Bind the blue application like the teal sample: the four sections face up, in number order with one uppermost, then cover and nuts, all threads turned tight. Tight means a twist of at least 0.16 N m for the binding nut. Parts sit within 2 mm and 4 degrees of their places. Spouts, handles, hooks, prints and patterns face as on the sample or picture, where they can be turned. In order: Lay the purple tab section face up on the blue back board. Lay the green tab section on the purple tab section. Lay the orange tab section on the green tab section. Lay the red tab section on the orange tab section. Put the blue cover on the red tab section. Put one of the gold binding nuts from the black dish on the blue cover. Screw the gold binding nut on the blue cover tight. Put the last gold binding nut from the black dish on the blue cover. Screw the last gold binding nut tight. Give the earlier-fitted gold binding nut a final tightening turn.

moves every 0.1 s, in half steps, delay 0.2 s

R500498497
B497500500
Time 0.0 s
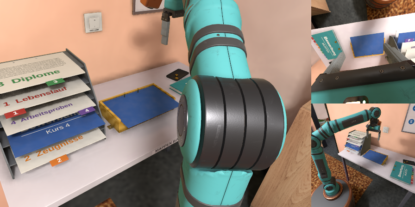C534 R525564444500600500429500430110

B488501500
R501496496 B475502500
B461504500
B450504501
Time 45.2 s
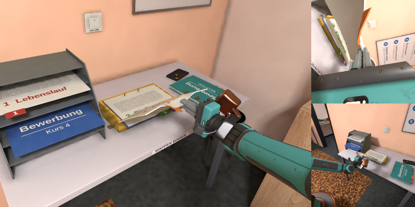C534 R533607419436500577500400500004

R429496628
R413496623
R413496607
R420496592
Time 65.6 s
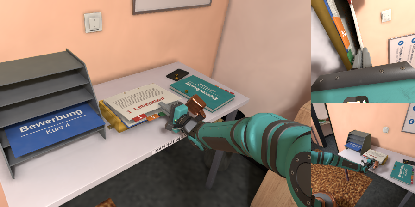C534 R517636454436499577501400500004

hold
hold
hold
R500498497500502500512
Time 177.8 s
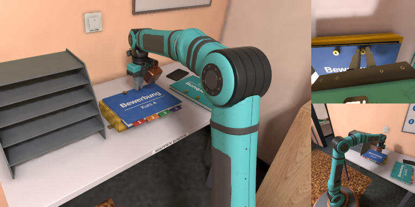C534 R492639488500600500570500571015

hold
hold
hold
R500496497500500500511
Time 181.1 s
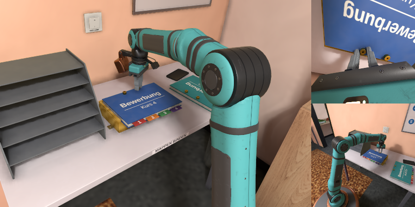C534 R492639487500600500464500407016

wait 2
R499498498500546500500
R499498498500590500500
R499498498500630500500
R501498497502646499500
R500498497502652499500
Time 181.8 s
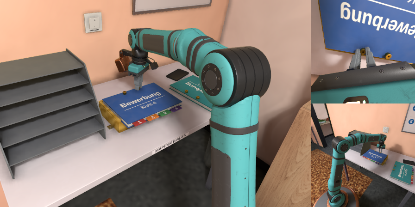C534 R492639487500600500450500413016

R500498497501654498500
R499498497501654498500
R501498498501654498500
R500498498500654498500
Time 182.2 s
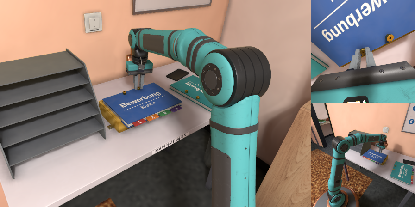C534 R492639487500600499404500473016

R500498498502648498500
R501498497501624497500
R501498497502596499500
R500498497500572500500
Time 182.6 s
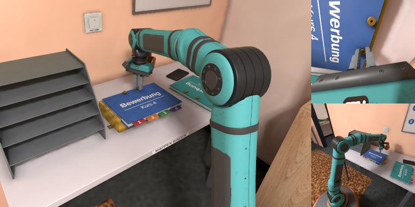C534 R492639488500600500418500558016

R500498497500558500500
R500498497500554500500
R499498497500552500500
R499498497500552500500
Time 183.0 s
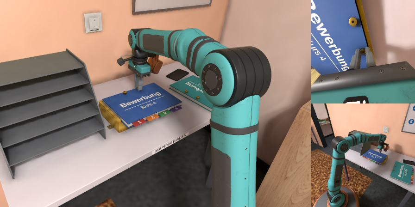C534 R492639488500600500444500583016

R499498497500552500500
R499498497500552500500
R501498498500552500500
R501498498500552500500
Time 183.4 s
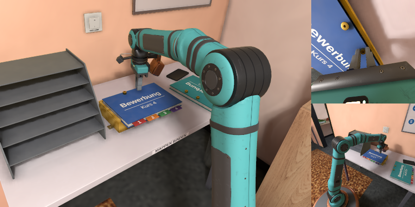C534 R492639488500600500468500595016

R501498496500558500500
R500498496500582500500
R500498496500610500500
R500498496500634500500
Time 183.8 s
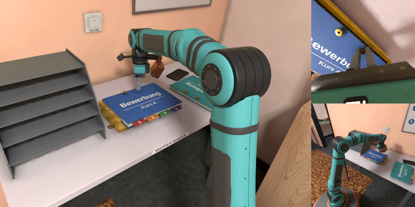C534 R492639488500600500495500600016

R501498496500640500500
R500498496500608500500
R500498496500566500500
R500496497500484500500
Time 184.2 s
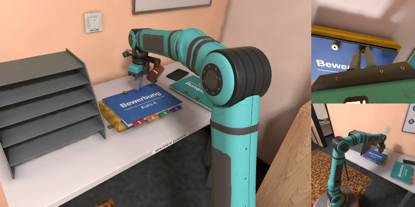C534 R492639488500600500553500585015

hold
hold
hold
hold
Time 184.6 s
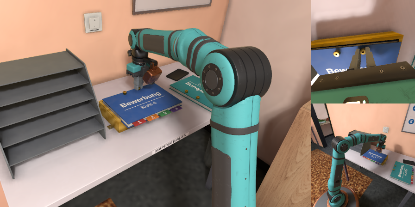C534 R492639487500600500566500575015

R500496497500496500511
hold
hold
hold
